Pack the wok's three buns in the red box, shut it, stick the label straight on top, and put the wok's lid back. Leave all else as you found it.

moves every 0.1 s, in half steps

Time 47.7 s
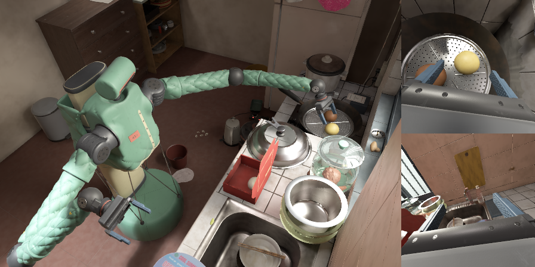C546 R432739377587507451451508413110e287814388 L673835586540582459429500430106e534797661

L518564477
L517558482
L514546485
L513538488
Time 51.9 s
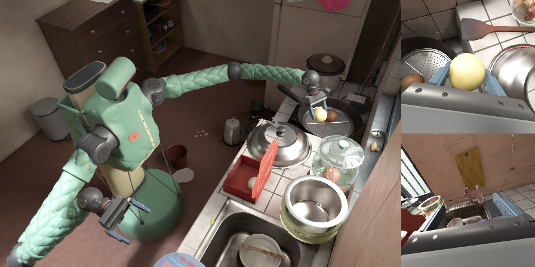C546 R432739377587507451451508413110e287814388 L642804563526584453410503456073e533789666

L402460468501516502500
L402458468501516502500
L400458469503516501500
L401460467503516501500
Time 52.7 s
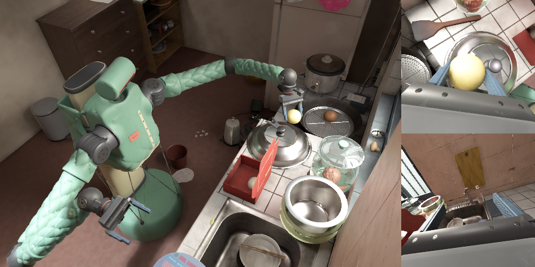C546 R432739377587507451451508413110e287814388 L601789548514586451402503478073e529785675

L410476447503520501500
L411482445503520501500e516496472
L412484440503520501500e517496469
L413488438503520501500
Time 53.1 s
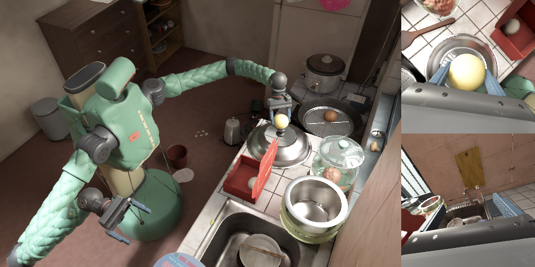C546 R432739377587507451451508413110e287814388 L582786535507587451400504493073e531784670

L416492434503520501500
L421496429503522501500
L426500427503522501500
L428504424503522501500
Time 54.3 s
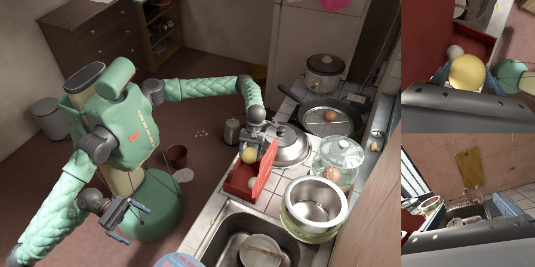C546 R432740376587507451451509413110e287814388 L536791485483590460408501540073e546787624

L442508430502518499500
L456506449500514500500
L471502469500510500500
L486500488
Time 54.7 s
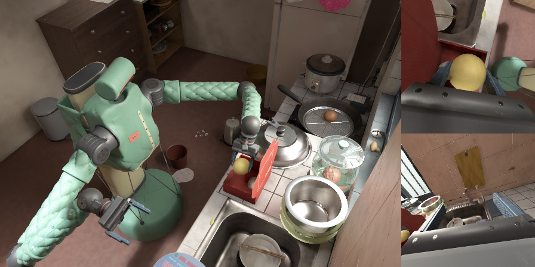C546 R432739376587507451451509413110e287814388 L527793473479591464413500550073e547788611

hold
L499496503
hold
hold
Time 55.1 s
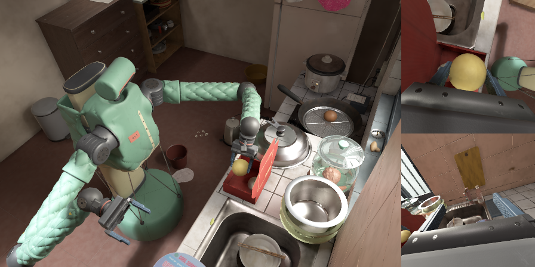C546 R432739376587507451451508413110e287814388 L526793472479591464414500550073e547788610

hold
L499496504
L500498506
hold
hold
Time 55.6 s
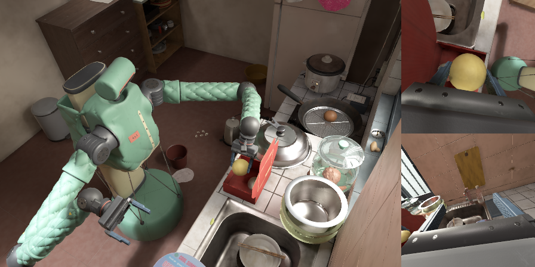C546 R432739376587507451451508413110e287814388 L526793473479591463414500550073e547788610

hold
L498508501
L497524497
L495548491
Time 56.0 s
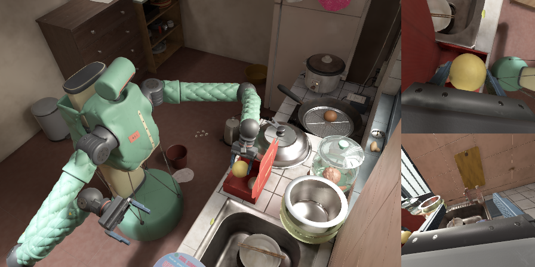C546 R432739376587507451451509413110e287814388 L526797472479591464414500550073e547790610

L494566487
L493572490
L494570496e495532497
L497566499
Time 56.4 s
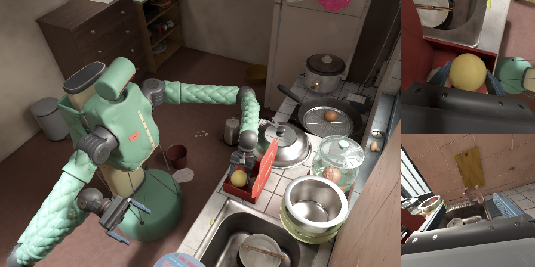C546 R432739376587507451451509413110e287814388 L525811469479591464414500551073e546797610

L498562501
L499550503
L501540502
L501526502
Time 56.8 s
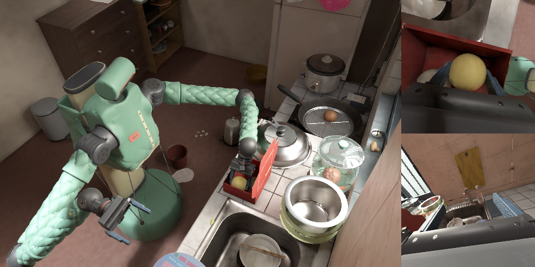C546 R432739376587507451451508413110e287814388 L525824469479591463414500550073e545802612

L499518503500500500515
L499510503
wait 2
L499498504
hold
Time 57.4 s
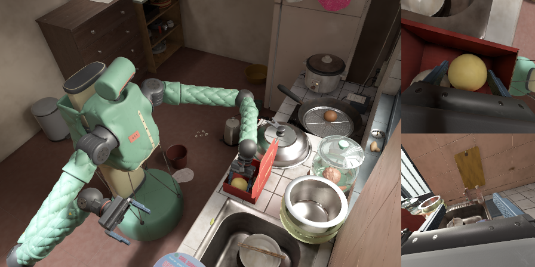C546 R432739376587507451451509413110e287814388 L524826469479591464414500550088e545804612

L501498502
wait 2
L499480503
L499458503
L499430503
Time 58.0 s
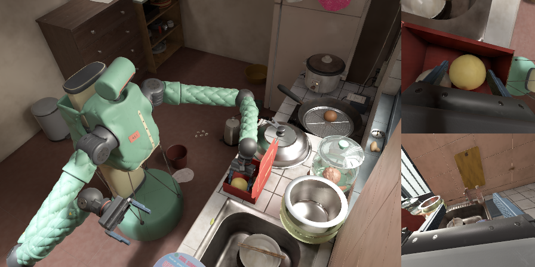C546 R432739376587507451451508413110e287814388 L525822469479591464414500550088e545802612

L499408503
L502394506
L508392512498498501500
L523402533498492501500
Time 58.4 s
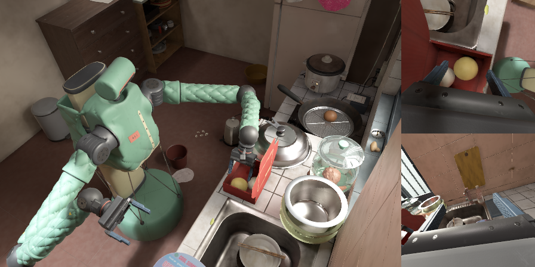C546 R432739376587507451451509413110e287814388 L525801470479591463413500550088e547792609

L538420553498486501500
L552448571498482501500
L563468585497478499500
L567484590497476499500e489494590
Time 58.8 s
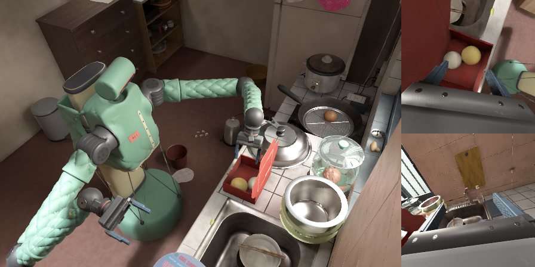C546 R432739377587507451451508413110e287814388 L536789484484590459408501538088e546787624

L566488588496478499500e485494591
L568488587496476499500
L565488586497476499500
L569490589497476499500
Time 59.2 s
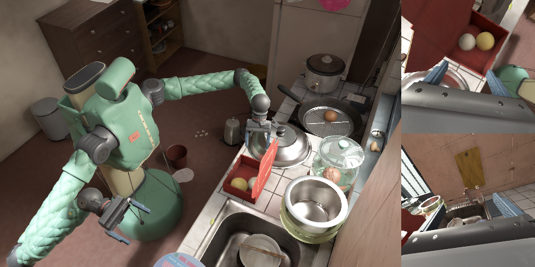C546 R432739376587507451451508413110e287814388 L551787502493589455402503521088e542786643

L569490589498476501500
L570490589498478501500
L570490587497478499500
L572494586496476499500
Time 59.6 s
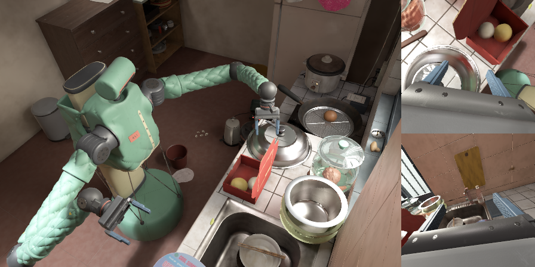C546 R432739376587507451451508413110e287814388 L566786521501588453400503504088e536785660

L571496584496478499500e471494562
L575498583497478499500
L577498583497478499518
L579502582497478499500
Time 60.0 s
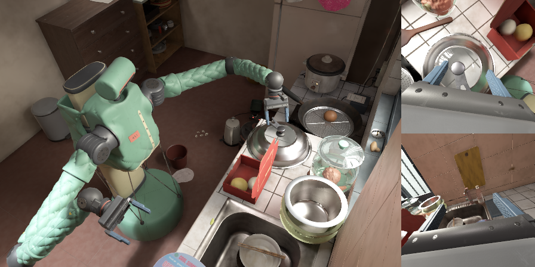C546 R432739377587507451451508413110e287814388 L582785539509587451401503487088e530784674

L577502578497478499500
L579502576497478499500
L581506575497478499500
L582510572497480499500
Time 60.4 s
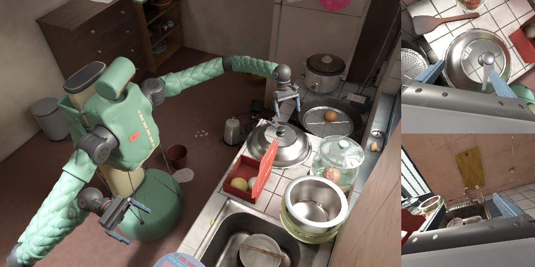C546 R432739377587507451451508413110e287814388 L598786554516586451404503473106e525784681

L584510572497480499500e493498511
L585510569497478499500e494496508
L585512569497478499500
L587514569497480499500
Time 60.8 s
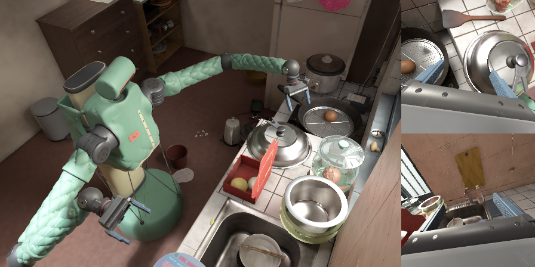C546 R432739377587507451451508413110e287814388 L619790571525585453410502457106e523783684

R498498501 L585512567497480499500
L585512567497480499500
L585514567499480498500
L586514567499480498500
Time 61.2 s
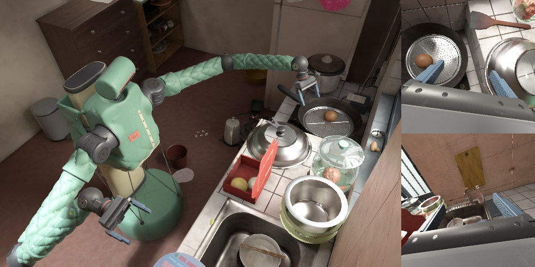C546 R432739377587507451451508413110e287814388 L635793584531584455416501446106e524784683

L586514565497480499500
L584516566497480499500
L585520567497480497500
L579530563499482496500
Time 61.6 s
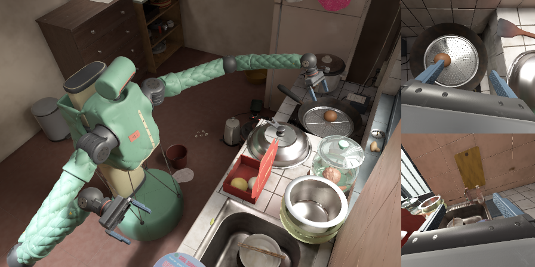C546 R432739377587507451451508413110e287814388 L657798600538583459426500433106e527785678

L574546560499482498500
L563562553499486498500
L551576547499488498500
L537584538499492498500e512522477
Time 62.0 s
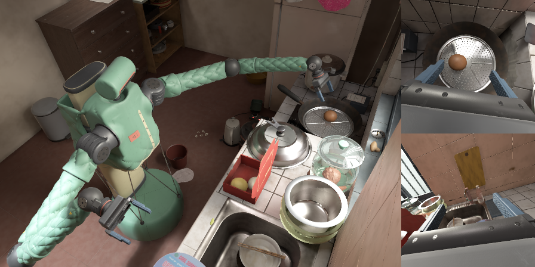C546 R432739377587507451451508413110e287814388 L671812612543582462434500425106e529789673

L524582530
L512564519500498500500
L505542509
L501518502
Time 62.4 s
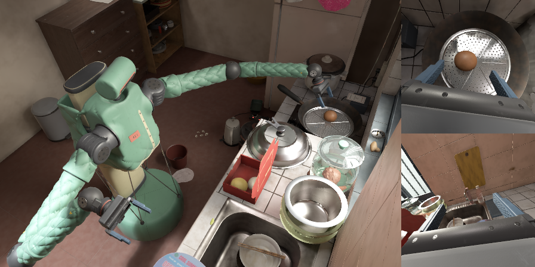C546 R432739377587507451451508413110e287814388 L675827617543582463435500424106e530793671

L498502501
hold
hold
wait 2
L497494497
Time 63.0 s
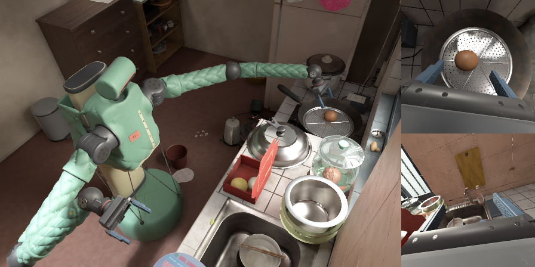C546 R432739377587507451451508413110e287814388 L675828617543582463435500424106e530793671

L496494495
L496494495
hold
hold
L501508497
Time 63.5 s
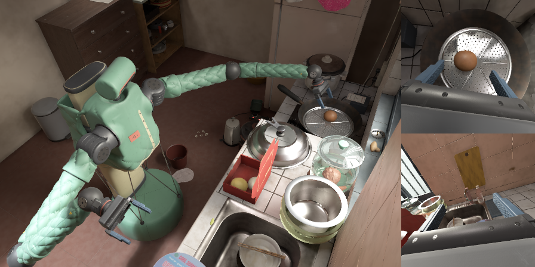C546 R432739377587507451451508413110e287814388 L675827616544582463435500424106e530793671

L508522493
L517544486
L522560483
L521564481
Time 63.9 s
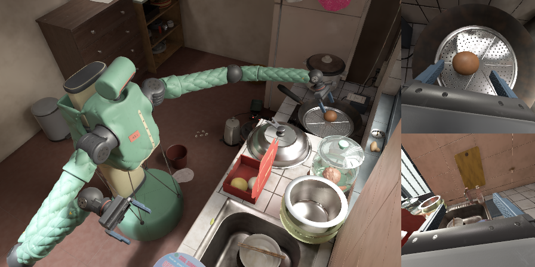C546 R432739377587507451451508413110e287814388 L679837614543582463435500424106e532797665

L520556483
L516546484
L514540485
L512532490
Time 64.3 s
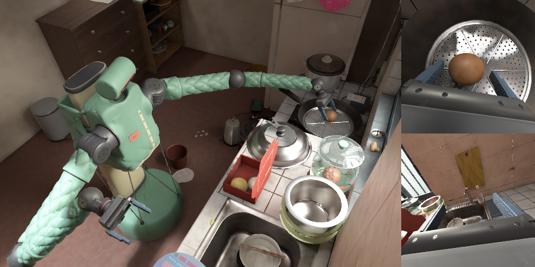C546 R432739377587507451451508413110e287814388 L683849611543582463435500424106e535801657

L508524491
L503510497
L499500498
hold
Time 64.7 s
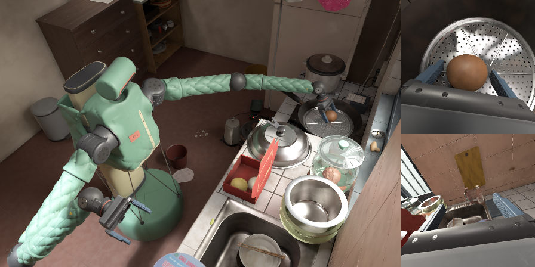C546 R432739377587507451451508413110e287814388 L685852609543582463435500424106e536802654

L497496499499500498470
hold
L496496501500500500500
hold
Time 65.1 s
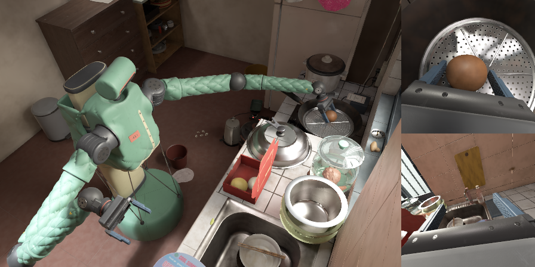C546 R432739377587507451451508413110e287814388 L685853609544582463435500424096e536802654

hold
L497496499500500500497
hold
hold
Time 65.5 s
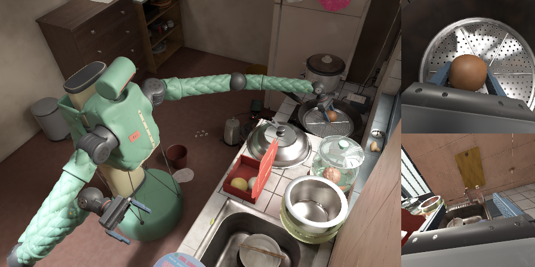C546 R432739377587507451451508413110e287814388 L685853609544582463435500424074e536802654

L498492501
L498480501
L498462501
L496436499500500500503
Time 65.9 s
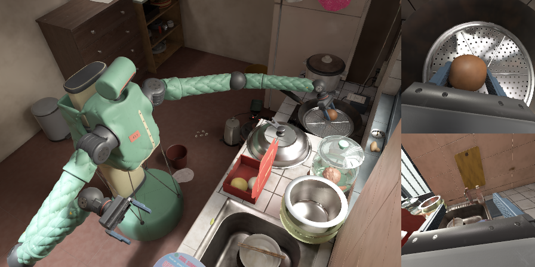C546 R432739377587507451451508413110e287814388 L685848609544582463435500424074e536801654

L494412496500502500500
L491398490502506499500
L487396485502512499500
L483402478502516499497
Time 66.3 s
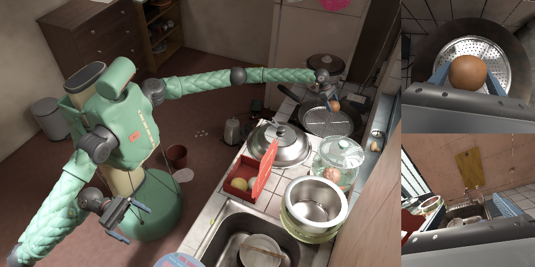C546 R432739377587507451451508413110e287814388 L683827607541582461431501428077e537793656

L481412474503518501500
L484432476503516501500
L488454481500512500500
L493478492500506500500
